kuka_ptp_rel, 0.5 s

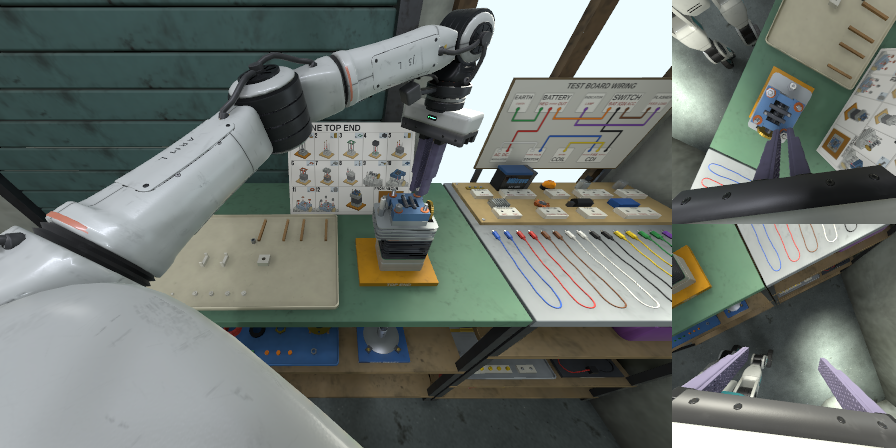R joints -28 129 46 102 -54 93 -142, 405 -302 299, 0 0 -100, 0 -100 0, 128. L joints 103 12 -87 46 -85 103 -164, 599 131 232, 0 0 -100, 33 94 0, 12. Torso joints 390. Base. Head 34 42. Camera 139 47 506, 62 42 -67, 56 -83 0

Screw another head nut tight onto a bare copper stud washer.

L: PTP_REL {A1 0.17, A2 -0.06, A3 -0.50, A4 -0.09, A5 0.57, A6 -0.23, A7 39.83}
L: GRIP(27.3)
